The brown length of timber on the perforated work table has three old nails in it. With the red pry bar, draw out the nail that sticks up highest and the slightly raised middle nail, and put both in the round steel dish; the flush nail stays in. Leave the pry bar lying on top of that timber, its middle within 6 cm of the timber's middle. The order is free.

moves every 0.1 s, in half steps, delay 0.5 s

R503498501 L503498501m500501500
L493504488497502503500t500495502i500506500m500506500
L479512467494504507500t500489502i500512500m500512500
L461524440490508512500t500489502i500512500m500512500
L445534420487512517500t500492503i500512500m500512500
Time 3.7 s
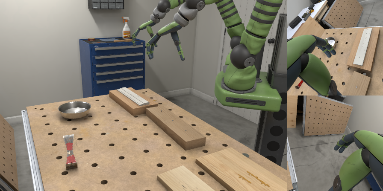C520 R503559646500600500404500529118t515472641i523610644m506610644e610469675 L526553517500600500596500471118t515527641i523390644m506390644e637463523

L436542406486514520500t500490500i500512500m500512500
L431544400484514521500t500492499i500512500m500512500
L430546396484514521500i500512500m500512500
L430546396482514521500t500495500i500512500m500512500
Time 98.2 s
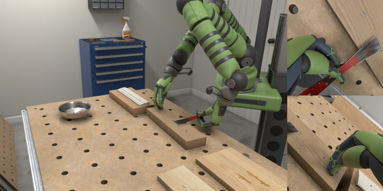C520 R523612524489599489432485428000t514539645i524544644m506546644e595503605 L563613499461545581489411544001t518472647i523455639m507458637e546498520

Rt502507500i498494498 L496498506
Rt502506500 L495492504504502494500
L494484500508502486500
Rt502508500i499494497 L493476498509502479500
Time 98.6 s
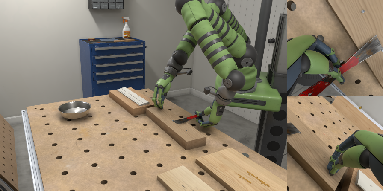C520 R523612524489599489432485428000t514539645i523545644m506546644e595503605 L562613501462545581487411544001t518472647i523455639m507458637e546498523

R502556506m500495498 L493474498511500477500
L493474498511500477500
Rt502505500i499496498m500496498 L492474496511500479500
Rt502503500i499498498m500497498 L492480496508502482500
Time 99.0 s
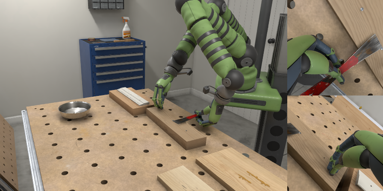C520 R523612524489599489432485428000t513539645i523545644m506546644e595503605 L562613502463545581486411543001t518472647i523455639m507458637e546497523

L493484498507500485500
R501556504t502505500i498496498m500496498 L496490500
Rt502509500i498493498m500495498
Ri498493497
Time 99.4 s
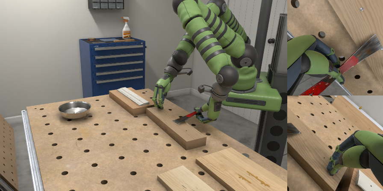C520 R523612524489599489432485428000t513539645i524544644m506546644e596503605 L561609501468545584475411538001t518472647i523455639m507458637e543498528

Rt502507500i498494498
Rt502504500i499497498m500496498
Rt502505500i499496498
L500500500500502500500
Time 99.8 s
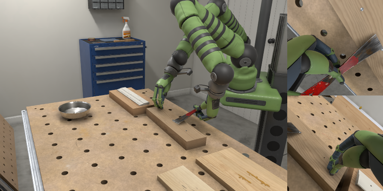C520 R523612524489599489432485428000t513539645i523545644m506546644e595503605 L561606501472544585467412535001t518472647i523455639m507458637e541500532

Rt502506500
Rt502505500 L504502492498502505500
L508506486494502513500
L515510482491500521500e520488463
L520514478488500526500e525484452
L521514475487500528500e531484446
L522516473487500528500e534486441
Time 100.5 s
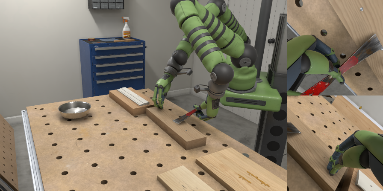C520 R523612524489599489432485428000t514539645i524545644m506546644e595503605 L561606501472544585468412535001t518472647i523455639m507458637e541500531

L522514473488500526500e534490441
L522512473489500523500e529494445
L517508481
L509504490495500508500
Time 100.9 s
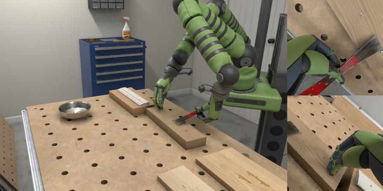C520 R523612524489599489432485428000t514539645i524545644m506546644e595503605 L562608498468545583477411539001t518472647i523455639m507458637e544498526

hold
hold
hold
hold
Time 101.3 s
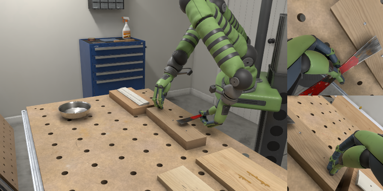C520 R523612524489599489432485428000t514539645i524545644m506546644e595503605 L566611493460545580492411546001t518472647i523455639m507458637e551496514

hold
L498500501
L496502500
hold
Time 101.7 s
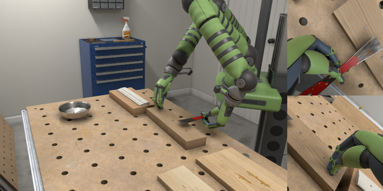C520 R523612524489599489432485428000t514539645i524545644m506546644e595503605 L567611492459545579494412547001t518472647i523455639m507458637e551496514

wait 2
L482484496
L463468492501500502500
L435452486500500504500
L417448482498500505500e503472550
L399456480498500507500e496484546
L388472479498500507500e487498539
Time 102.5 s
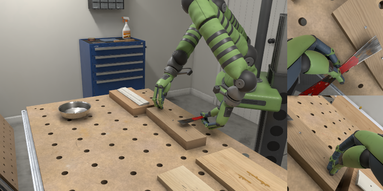C520 R523612524489599489432485428000t514539645i524545644m506546644e595503605 L566611492459545579494412547001t518472647i523455639m507458637e551496514

L382488480499500509500e482510526
L378498481499500509500e477516519
L380502482498500507500e476520515
L385506483498500507500e474524512
